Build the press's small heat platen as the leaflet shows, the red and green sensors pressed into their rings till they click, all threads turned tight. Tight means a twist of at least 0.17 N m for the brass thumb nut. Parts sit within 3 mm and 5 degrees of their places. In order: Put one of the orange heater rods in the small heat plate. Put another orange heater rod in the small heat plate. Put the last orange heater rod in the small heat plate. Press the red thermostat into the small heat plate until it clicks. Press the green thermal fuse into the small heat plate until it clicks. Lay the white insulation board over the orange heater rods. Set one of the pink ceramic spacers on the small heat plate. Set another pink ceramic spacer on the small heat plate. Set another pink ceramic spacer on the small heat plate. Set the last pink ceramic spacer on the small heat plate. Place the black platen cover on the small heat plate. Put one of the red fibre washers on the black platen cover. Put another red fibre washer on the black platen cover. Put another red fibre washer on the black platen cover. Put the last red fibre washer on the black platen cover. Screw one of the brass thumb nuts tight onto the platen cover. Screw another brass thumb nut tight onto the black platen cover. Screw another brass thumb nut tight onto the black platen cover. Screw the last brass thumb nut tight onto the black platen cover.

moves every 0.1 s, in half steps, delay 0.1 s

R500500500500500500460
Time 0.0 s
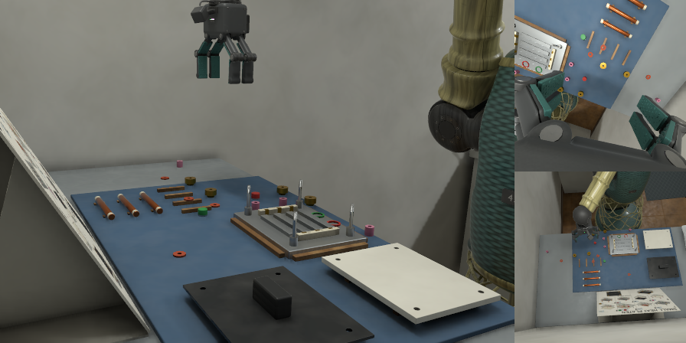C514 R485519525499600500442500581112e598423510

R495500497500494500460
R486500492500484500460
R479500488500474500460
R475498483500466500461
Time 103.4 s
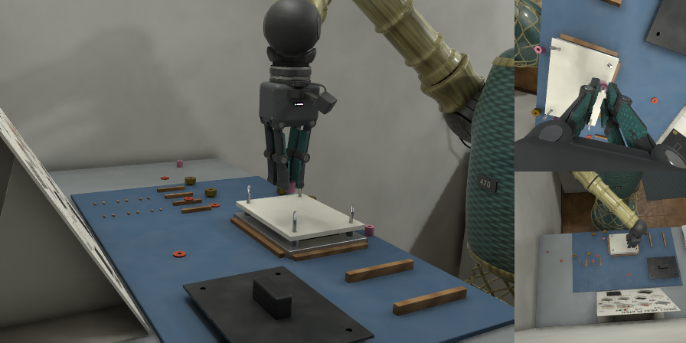C514 R515551458500600501412500452014e546453567

R502520488
hold
hold
hold
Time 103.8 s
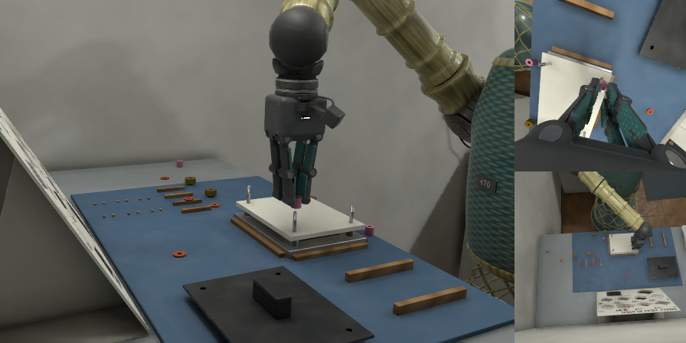C514 R517554453500600500412500452014e546455562

R500500500
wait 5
R500502500
R499506502
R501508503
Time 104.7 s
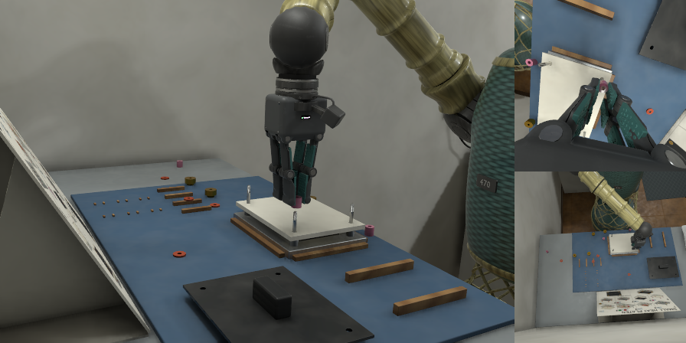C514 R517554453500600500412500452014e546455562

R502510501
R500510500
R500510500
R500510500
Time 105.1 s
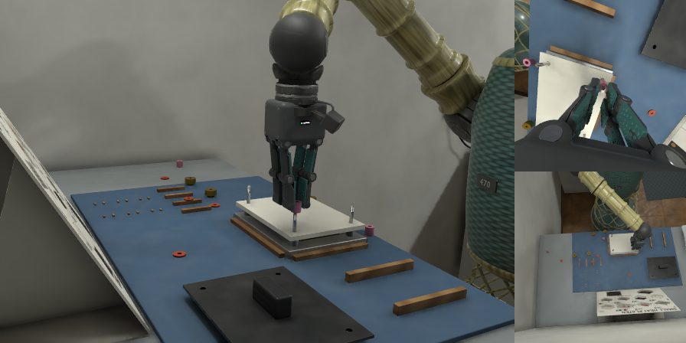C514 R517557453500600500412500452014e545456562

R502510501
R500510500
R500510500
R501510498
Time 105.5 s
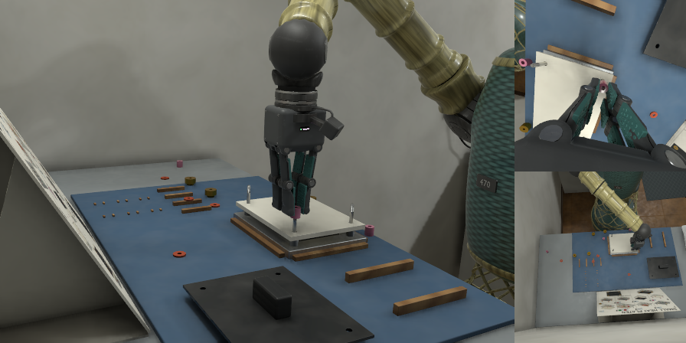C514 R517559453500600500412500452014e545456561

R501510498
R500512500
R500512500
R502510501
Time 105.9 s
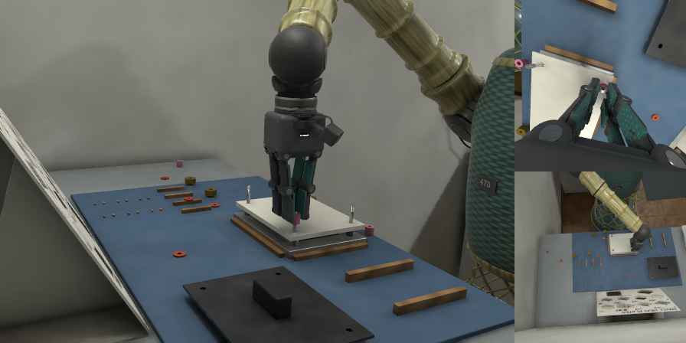C514 R516561453500600500412500452014e545457560

R502510501
R500510500
R500510500
R500508500
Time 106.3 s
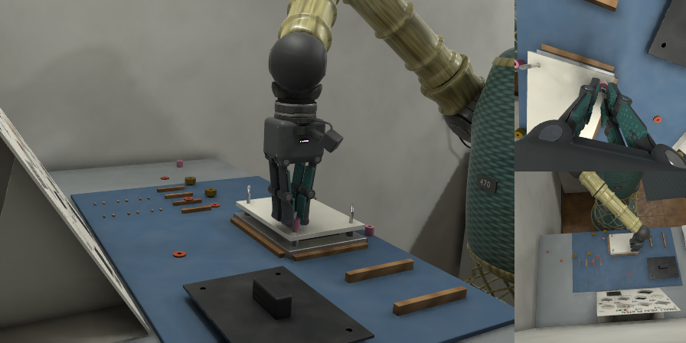C514 R517563453500600500412500452014e544458560

hold
hold
hold
R500500500500500500510
hold
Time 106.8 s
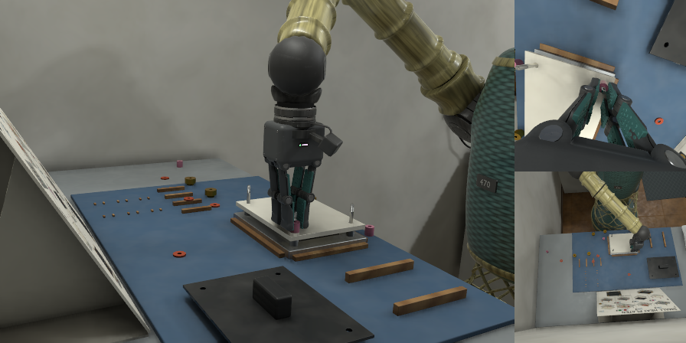C514 R516565453500600500412500452014e544458560

hold
hold
hold
hold
R503472499e501494510
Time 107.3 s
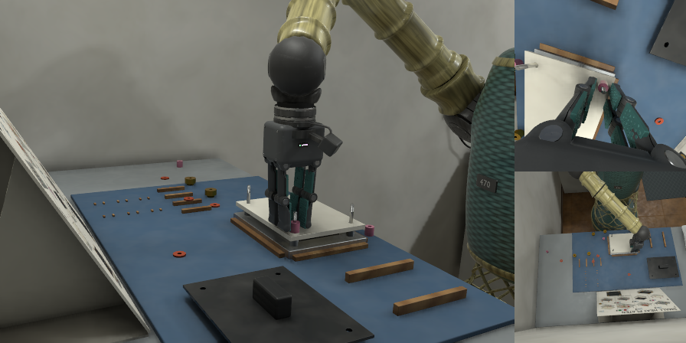C514 R516565453500600500412500452024e544458560

R501444503
R500428516
R501436535500500500521
R498460564
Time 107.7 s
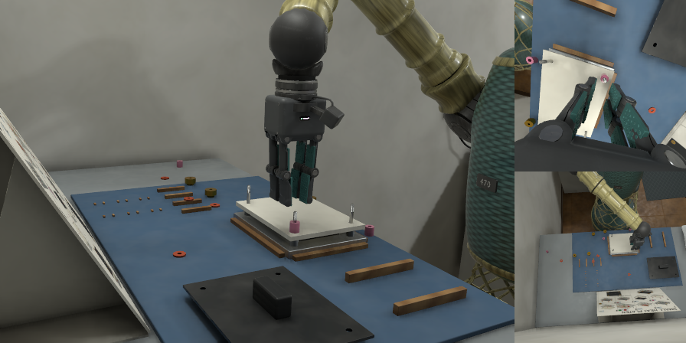C514 R517553456500600500412500452025e546455563

R496486588e501482583
R496498599e498488593
R495500601
R499498598
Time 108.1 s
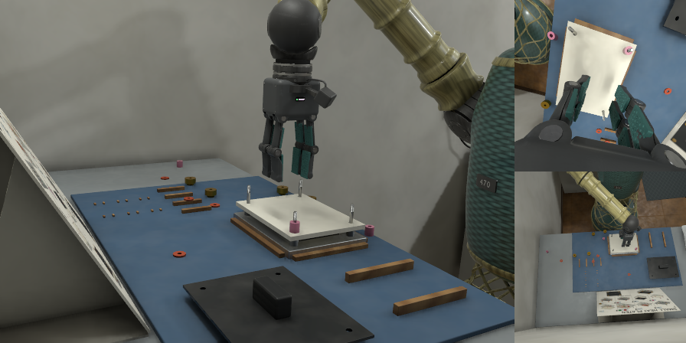C514 R516550475500600499412499452045e547450581

R498500600
R496500599e510496591
R496500599e509500593
R497500597e514502589
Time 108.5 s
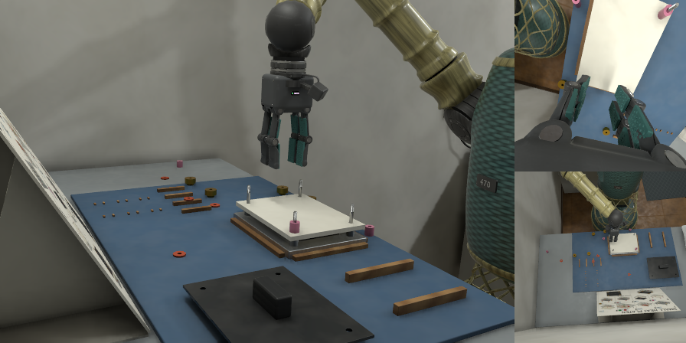C514 R515550497500600499412499452045e549448601

R497502590e514502580
R498514561
R499524530
R500520507
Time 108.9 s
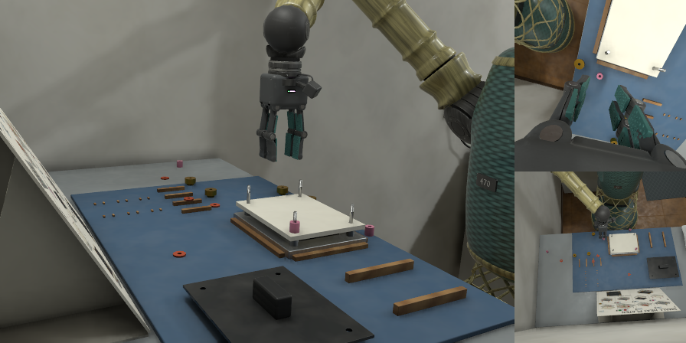C514 R514552513500600499412499452045e551448618

hold
hold
R500500500
hold
hold
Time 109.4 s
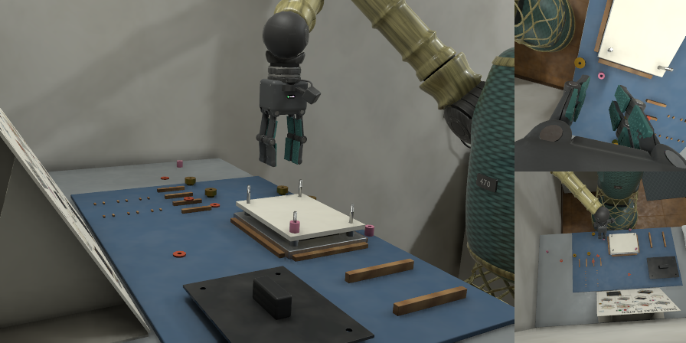C514 R514554514500600500412500452045e551449618

hold
R500524500500500500483
R500550500
R500564500
R502560501e477520487
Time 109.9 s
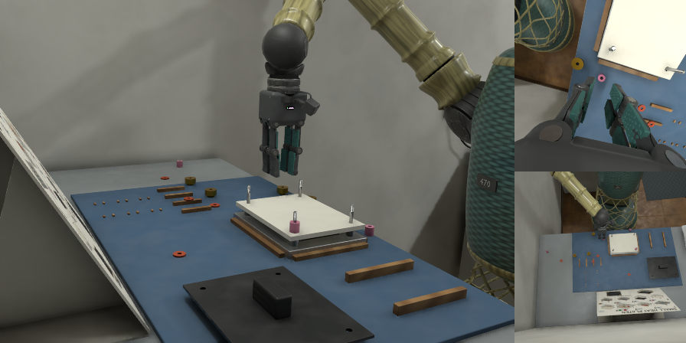C514 R514561514500600500412500452028e549450616

R504552500e480520491
R502544501
R500532500
R501522498
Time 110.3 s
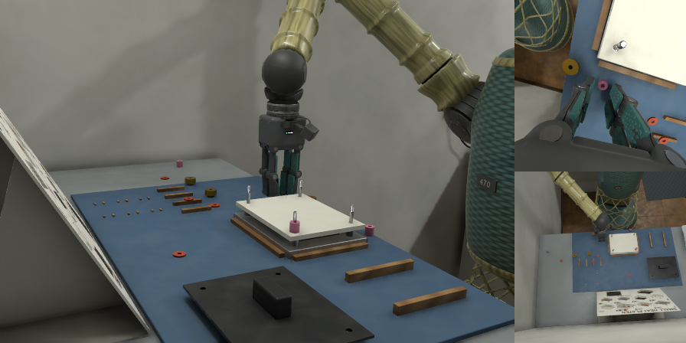C514 R515572514500600500412500452028e545454614

R501512498
hold
hold
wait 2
R500500500500500500480
